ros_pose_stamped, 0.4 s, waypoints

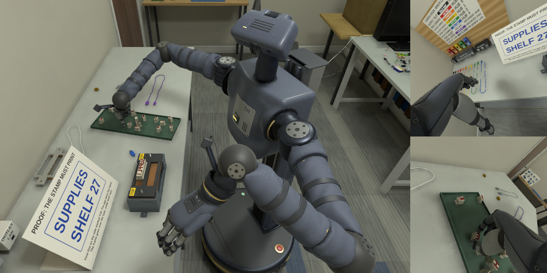R 506 -459 852, 0 0 -100, -1 -100 0, 7, tips 15 31 125, 15 62 126, 6 44 74, -10 41 66, -21 39 59. L 461 338 1114, 0 0 -100, -100 0 0, 96, tips 15 12 123, 21 -106 124, 4 -106 125, -12 -107 122, -28 -104 102. Base. Camera 550 642 1690, -30 -68 -67, -91 41 0
right_pose: {position: {x: 0.5061, y: -0.4590, z: 0.8517}, orientation: {x: -1.000, y: 0.003, z: -0.001, w: 0.000}}
right_gripper: {position: 0.0069}
right_thumb: {thumb_x: 0.0149, thumb_y: 0.0309, thumb_z: 0.1246}
right_index: {index_x: 0.0153, index_y: 0.0619, index_z: 0.1257}
right_middle: {middle_x: 0.0062, middle_y: 0.0437, middle_z: 0.0739}
right_ring: {ring_x: -0.0098, ring_y: 0.0406, ring_z: 0.0656}
right_little: {little_x: -0.0214, little_y: 0.0394, little_z: 0.0594}
left_pose: {position: {x: 0.4607, y: 0.3382, z: 1.1142}, orientation: {x: 0.707, y: -0.707, z: 0.000, w: 0.000}}
left_gripper: {position: 0.0960}
left_thumb: {thumb_x: 0.0151, thumb_y: 0.0120, thumb_z: 0.1231}
left_index: {index_x: 0.0211, index_y: -0.1057, index_z: 0.1242}
left_middle: {middle_x: 0.0040, middle_y: -0.1062, middle_z: 0.1253}
left_ring: {ring_x: -0.0125, ring_y: -0.1069, ring_z: 0.1215}
left_little: {little_x: -0.0281, little_y: -0.1044, little_z: 0.1022}
base: {forward: 0.0000, left: 0.0000, turn_left: 0.000}

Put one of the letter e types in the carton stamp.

right_pose: {position: {x: 0.5057, y: -0.4568, z: 0.8865}, orientation: {x: -1.000, y: -0.005, z: 0.000, w: 0.000}}
right_gripper: {position: 0.0000}
right_thumb: {thumb_x: 0.0159, thumb_y: 0.0459, thumb_z: 0.1196}
right_index: {index_x: 0.0172, index_y: 0.0470, index_z: 0.1207}
right_middle: {middle_x: 0.0063, middle_y: 0.0439, middle_z: 0.0687}
right_ring: {ring_x: -0.0097, ring_y: 0.0405, ring_z: 0.0603}
right_little: {little_x: -0.0200, little_y: 0.0394, little_z: 0.0554}
left_pose: {position: {x: 0.4609, y: 0.3383, z: 1.1141}, orientation: {x: 0.707, y: -0.707, z: 0.000, w: 0.000}}
